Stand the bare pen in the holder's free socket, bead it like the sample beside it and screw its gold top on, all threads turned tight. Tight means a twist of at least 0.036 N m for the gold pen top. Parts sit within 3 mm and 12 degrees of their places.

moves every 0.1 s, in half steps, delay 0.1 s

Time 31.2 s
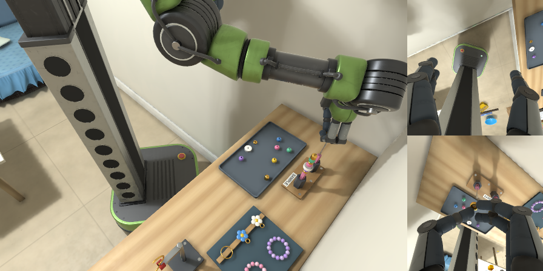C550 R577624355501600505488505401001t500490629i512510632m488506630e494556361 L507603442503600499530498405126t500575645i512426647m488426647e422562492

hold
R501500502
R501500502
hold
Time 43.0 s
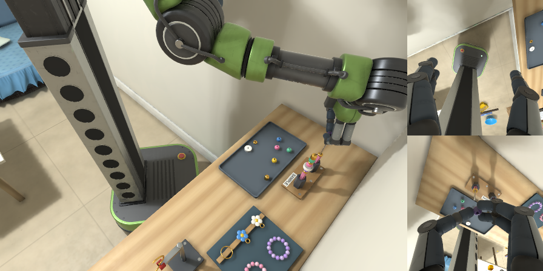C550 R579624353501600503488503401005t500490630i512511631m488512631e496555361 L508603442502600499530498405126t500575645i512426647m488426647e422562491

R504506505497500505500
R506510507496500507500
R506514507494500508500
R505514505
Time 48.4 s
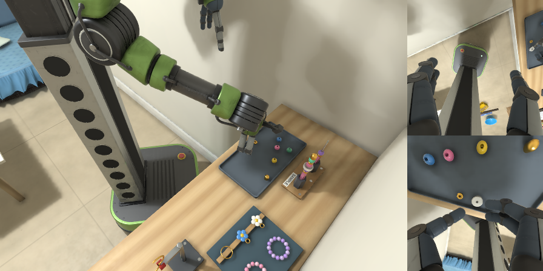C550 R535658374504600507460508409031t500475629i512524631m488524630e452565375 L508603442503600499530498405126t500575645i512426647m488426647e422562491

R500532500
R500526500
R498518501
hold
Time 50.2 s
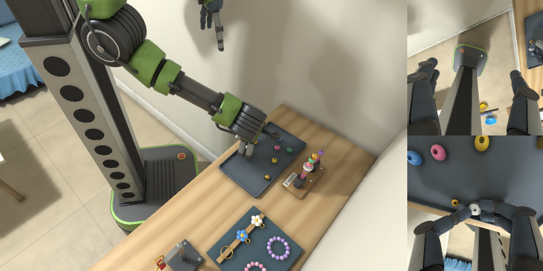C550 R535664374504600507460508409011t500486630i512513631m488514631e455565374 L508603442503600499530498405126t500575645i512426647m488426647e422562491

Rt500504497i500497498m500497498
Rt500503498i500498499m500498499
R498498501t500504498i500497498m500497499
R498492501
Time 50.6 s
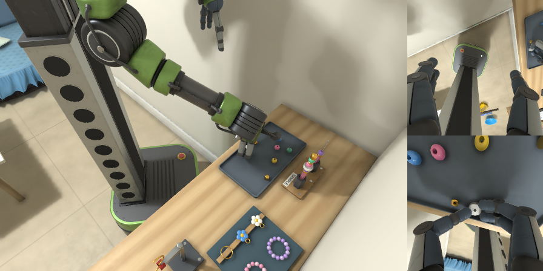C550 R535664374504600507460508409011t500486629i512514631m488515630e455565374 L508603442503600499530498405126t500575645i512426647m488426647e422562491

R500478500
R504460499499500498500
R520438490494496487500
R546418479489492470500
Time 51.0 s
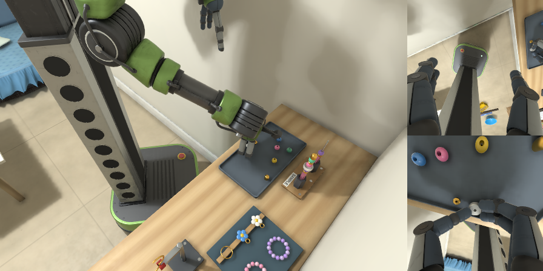C550 R536660374504600507460508409011t500486629i512514631m488515631e453565375 L508603442503600499530498405126t500575645i512426647m488426647e422562491

R572404467484488459500
R587400463482484457500i500496498m500496498
R596404458484482467500t500505497
R604410456487480483500
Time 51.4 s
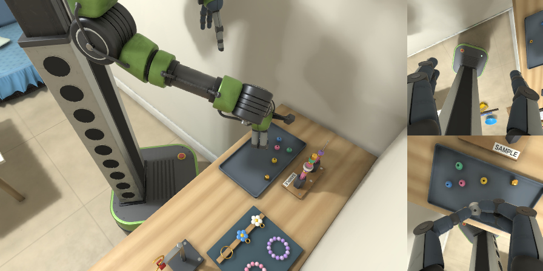C550 R548644368526597499469508405011t500486629i512514631m488515631e451565375 L507603442503600499530498405126t500575645i512426647m488426647e422562491

R611416452493480504500
R619422449500478529500
R613432451506480544500
R596444458508482550500
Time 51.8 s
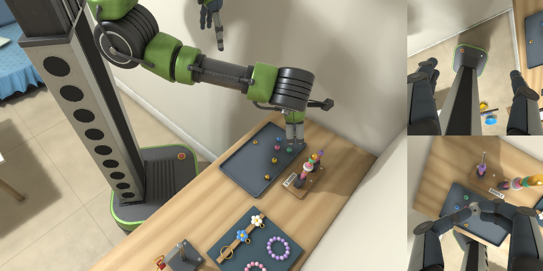C550 R568630360522598500481504402011t500486629i512514631m488515631e476562367 L507603442503600499530498405126t500575645i512426647m488426647e422562491

R566460471507486540500m500495498
R533474484505492524500
hold
hold
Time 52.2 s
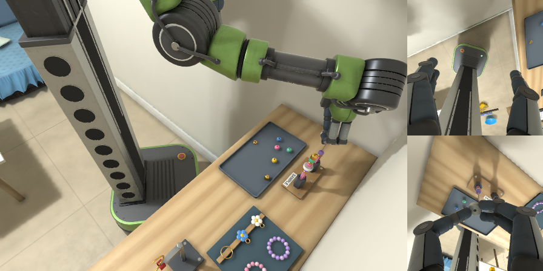C550 R579624355500600504488504401011t500486629i512514631m488515631e495556361 L508603442502600499530498405126t500575645i512426647m488426647e422562492

R497498503
hold
R501500502
hold
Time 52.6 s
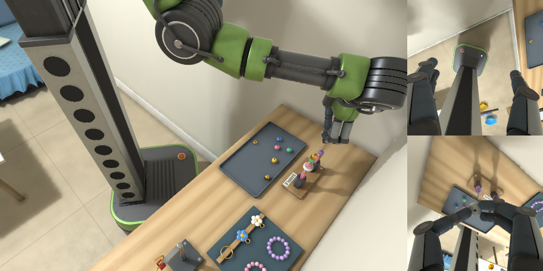C550 R579624355500600504488504401011t500486629i512514631m488515631e495555361 L507603442503600499530498405126t500575645i512426647m488426647e422562491

hold
R504504493504500501500
R510510485507500502500
R512512484507500502500
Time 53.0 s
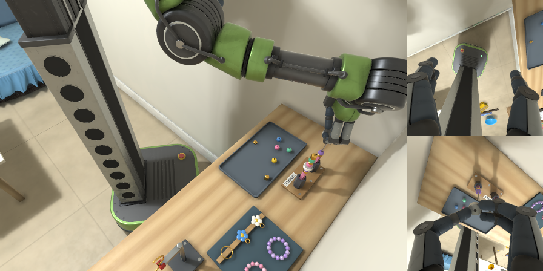C550 R579625354500600506488506401011t500486629i512514631m488515631e497554360 L508603442503600499530498405126t500575645i512426647m488426647e422562492

R507512490
R501512498
R498510501
R497510503
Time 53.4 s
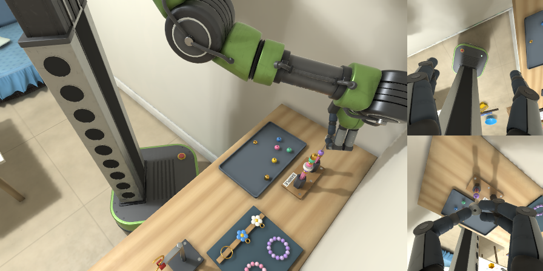C550 R581627353499600508488508401011t500486629i512514631m488515631e500553358 L508603442502600499530498405126t500575645i512426647m488426647e422562491

R497512503
R497524503
R499536502
R499544502
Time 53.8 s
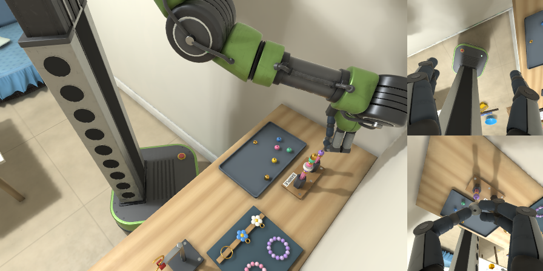C550 R581630353499600508488508401011t500486629i512514631m488515631e501552358 L507603442503600499530498405126t500575645i512426647m488426647e422562491

R497546503
R497538503
R497528503
hold
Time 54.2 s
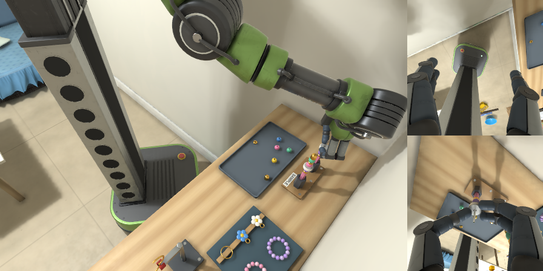C550 R581638353499600508488508401011t500486629i512514631m488515631e504550357 L508603442503600499530498405126t500575645i512426647m488426647e422562491

R496506501
hold
hold
hold
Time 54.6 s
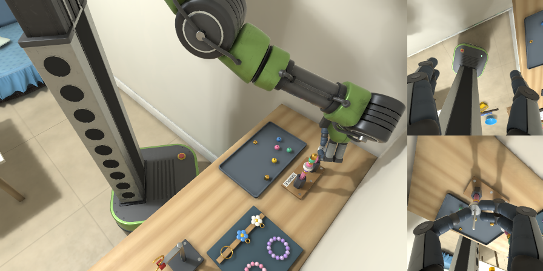C550 R581640353499600508488508401011t500486629i512514631m488515631e504550357 L508603442503600499530498405126t500575645i512426647m488426647e422562492

hold
Rt500503499i500498499m500497499
Rt500499500i500499500m500499500
Rt500498500i500502500m500502500
Rt500497500i500503500m500503500
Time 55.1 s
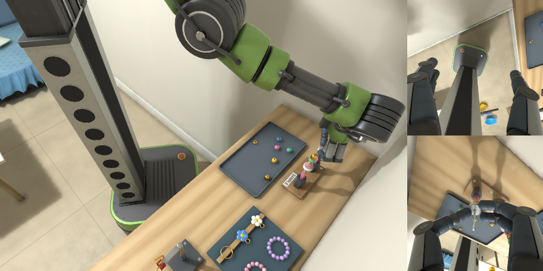C550 R581640353499600508488508401012t500485629i512513631m488514631e504550357 L508603442503600499530498405126t500575645i512426647m488426647e422562492

Rt500493500i500507500m500507500
Rt500493500i500508500m500507500
Ri500506500
Rt500497500
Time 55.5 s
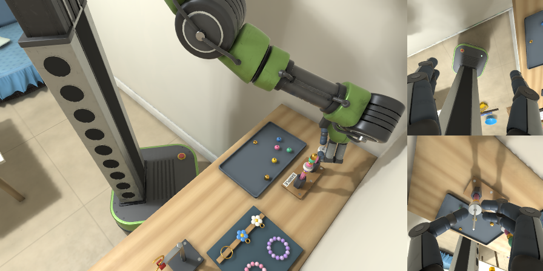C550 R581640353499600508488508401025t500478629i512521631m488521631e504550357 L508603442503600499530498405126t500575645i512426647m488426647e422562492

hold
hold
R498488501
R498468501
R495446504499506496500
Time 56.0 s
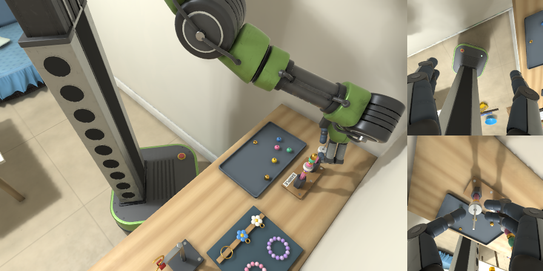C550 R581639353499600508488508401029t500476629i512523631m488523631e503550357 L508603442503600499530498405126t500575645i512426647m488426647e422562492

R488428510495518489500
R477440521493534477500
R465474531492550465500
R455512540496562457500
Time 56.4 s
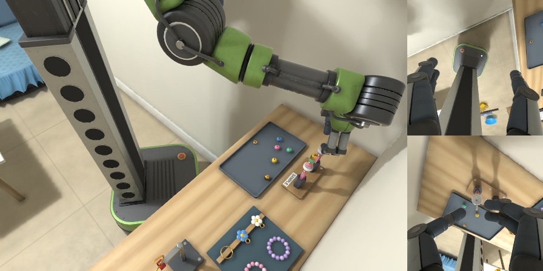C550 R579629355508600505476507403029t500476629i512523631m488523631e486559364 L508603442502600499530498405126t500575645i512426647m488426647e422562492

R448538544502570456500
R443556549509570466500
R438574553514568484500
R439590555516560506500
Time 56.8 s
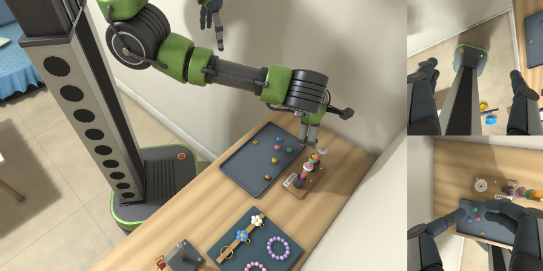C550 R571635363530595498442517420029t500476629i512523631m488523631e462565372 L507603442503600499530498405126t500575645i512426647m488426647e422562491

R441600554516548527500
R450594550515534537500
R462580540512522540500
R473556529507512533500
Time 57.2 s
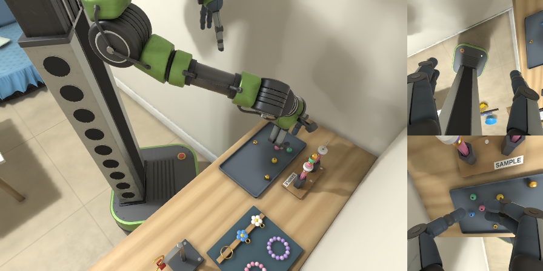C550 R561652372515599501420513441029t500476629i512523631m488523631e462565373 L508603442503600499530498405126t500575645i512426647m488426647e422562491

R484528515504506520500
hold
hold
hold
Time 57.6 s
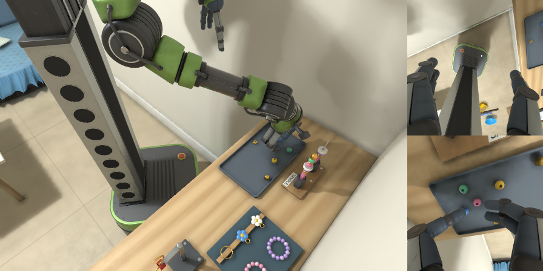C550 R559658374503600503417504444029t500476629i512523631m488523631e465564373 L508603442503600499530498405126t500575645i512426647m488426647e422562491

hold
R500514500t500503500i500497500m500497500
R502528499t500502499i500498499m500498499
R499536498t500502500i500497500m500497500
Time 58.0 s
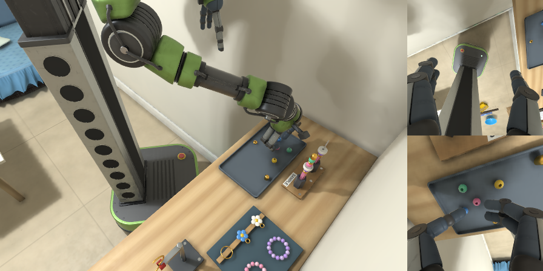C550 R559659374504600503417504444027t500478629i512521631m488521631e466564372 L508603442503600499530498405126t500575645i512426647m488426647e422562491

R498534499t500502500i500499500m500498500
R498526499m500499500
R498518501
hold
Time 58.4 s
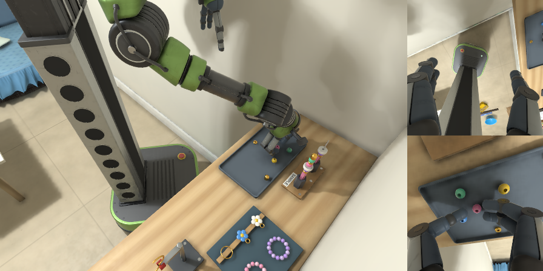C550 R559665374504600503417504444023t500480629i512520630m488520631e470564372 L508603442503600499530498405126t500575645i512426647m488426647e422562491

Rt500499500
hold
hold
Rt500504500i500495500m500495500
hold
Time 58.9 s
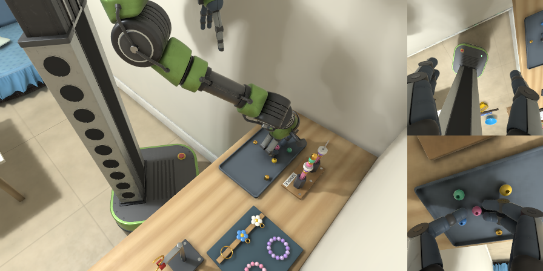C550 R559665374504600503417504444022t500480629i512519630m488519631e470564372 L508603442503600499530498405126t500575645i512426647m488426647e422562491

Rt500504500i500495500m500495500
Rt500504500i500495500m500495500
Rt500504500i500495500m500495500
Rt500504500i500495500m500495500
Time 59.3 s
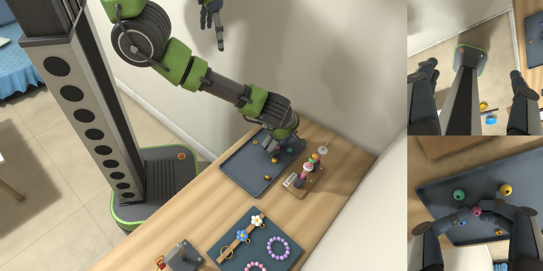C550 R559665374504600503417504444010t500485629i512513630m488512631e470564372 L508603442503600499530498405126t500575645i512426647m488426647e422562491

Rt500504500i500495500m500495500
Rt500499500i500495500m500495500
Rt500501499i500499499m500499499
Rt500503498m500499498
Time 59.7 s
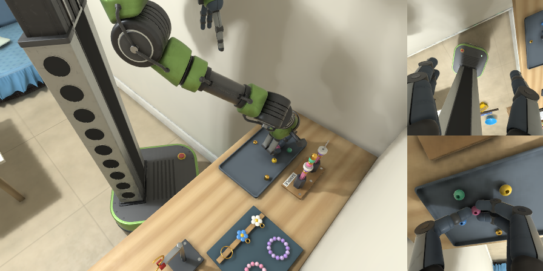C550 R559665374504600503417504444006t500486630i512509631m488509631e470564372 L508603442503600499530498405126t500575645i512426647m488426647e422562491

R498498501m500500499
R498492501i500499499m500499499
R498478501i500498499m500498499
R498460501
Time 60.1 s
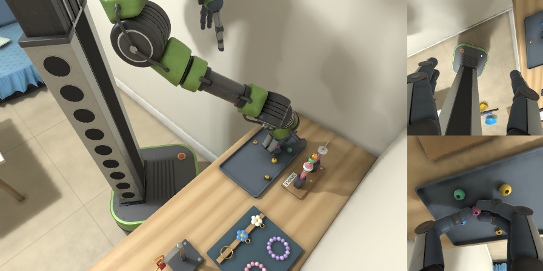C550 R559664374504600503417504444005t500488629i512510630m488510630e469564372 L508603442503600499530498405126t500575645i512426647m488426647e422562491

R503436495497492490500
R512410482495480476500
R524392468490464463500
R537388456483448455500
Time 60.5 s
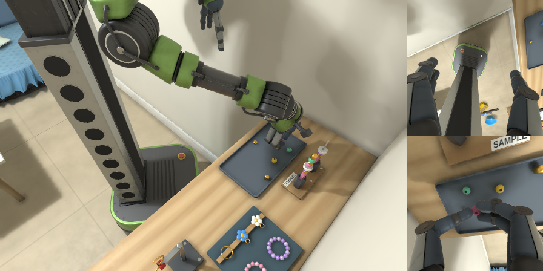C550 R561651372514599501424512436005t500488629i512510630m488510630e461565373 L508603442503600499530498405126t500575645i512426647m488426647e422562491

R549392446478436460500
R560398439475430478500
R565408438480428504500
R564424440488430532500
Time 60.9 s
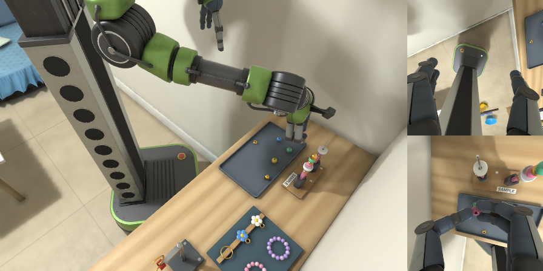C550 R571633362530595498458511410005t500488629i512510630m488510630e465564371 L507603442503600499530498405126t500575645i512426647m488426647e422562491

R555440447495440547500
R544456456500452550500
R527468469503468539500
R510480485502482522500
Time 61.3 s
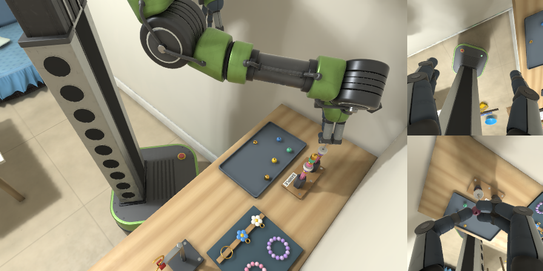C550 R579625354505600502486503401005t500488629i512510630m488510630e492557362 L508603442502600499530498405126t500575645i512426647m488426647e422562491

hold
hold
hold
hold
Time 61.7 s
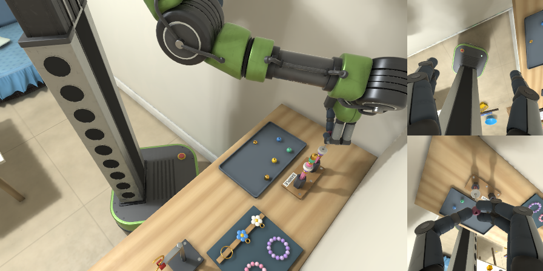C550 R579624353501600503489503401005t500488629i512510630m488510630e495555361 L507603442503600499530498405126t500575645i512426647m488426647e422562492

hold
hold
R504510501499500502500
R508518500499500504500
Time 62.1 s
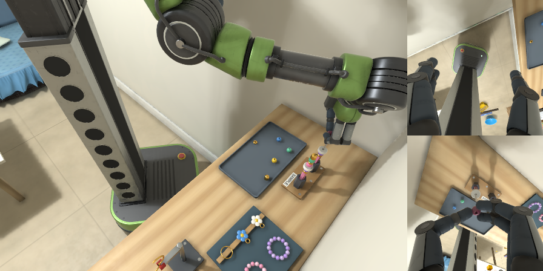C550 R579624353500600503489503401005t500488629i512510630m488510630e496555361 L508603442502600499530498405126t500575645i512426647m488426647e422562491

R508520500499500504500
R502516499
R498512501
R498510501
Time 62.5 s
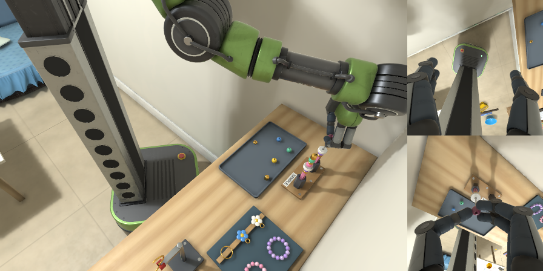C550 R581628353498600502489502401005t500488629i512510630m488510630e499553360 L508603442503600499530498405126t500575645i512426647m488426647e422562491

R498510501
R498514501
R497532503
R497548505
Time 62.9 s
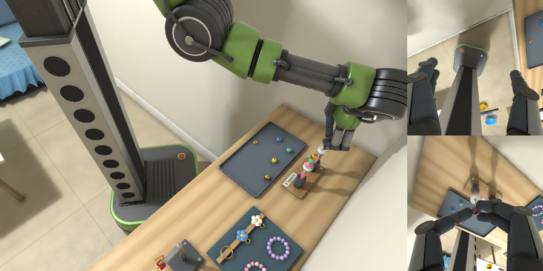C550 R581631353498600502489502401005t500488629i512510630m488510630e500553360 L508603442503600499530498405126t500575645i512426647m488426647e422562491

R495548505
R497536503
hold
hold
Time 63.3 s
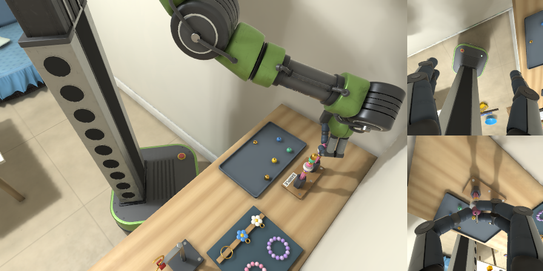C550 R580638354498600502489502401005t500488629i512510630m488510630e502551359 L508603442503600499530498405126t500575645i512426647m488426647e422562491

hold
hold
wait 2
R498500501t500501500m500499500
Rt500500501i500499500m500499500
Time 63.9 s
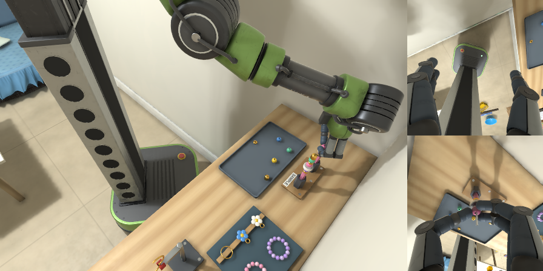C550 R580638354498600502489502401005t500488629i512510630m488510630e502551359 L508603442503600499530498405126t500575645i512426647m488426647e422562492

R498500501t500498500i500502500m500502500
Rt500497500i500503500m500503500
Rt500496499i500505500m500504500
Rt500495500i500507500m500507500
